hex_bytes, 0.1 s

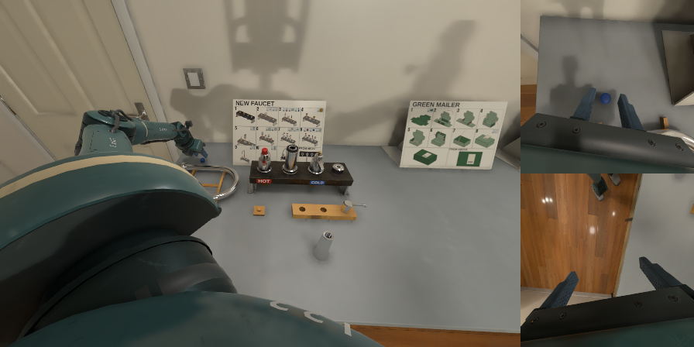R 494 140 -47, 0 100 1, -31 -1 95, 110. L -288 489 724, 16 85 51, 96 -1 -29, 41. Base. Head 47 40. Camera 534, 0 64 76, 100 0 0

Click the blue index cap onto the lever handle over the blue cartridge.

8008008008008008000007C880585E80C7FC806A16800800800800800
